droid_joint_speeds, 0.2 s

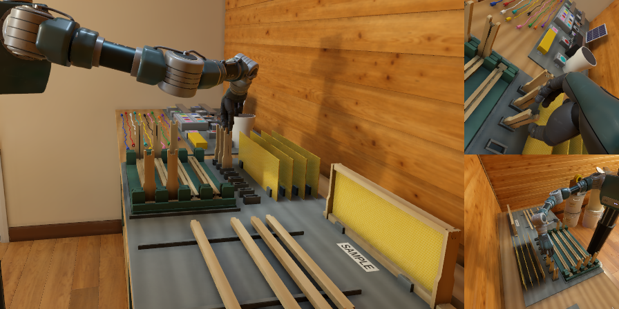R joints 74 23 -73 59 98 -64 -47, 663 -15 1043, 0 0 -100, 25 97 0, 34, tips 15 22 125, 24 71 125, 6 71 126, -10 40 66, -21 39 60. Torso joints 820. Base. Camera -58 -1281 1323, 49 84 -25, 87 -50 3

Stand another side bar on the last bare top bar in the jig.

[-0.08, -0.02, 0.01, -0.07, -0.02, 0.05, -0.08, 0.76, -0.001, 0.027, 0.000, 0.000, -0.025, 0.000, 0.000, -0.030, 0.000, 0.000, 0.000, 0.000, 0.000, 0.000, 0.000, 0.000, 0.000, 0.000, 0.00]
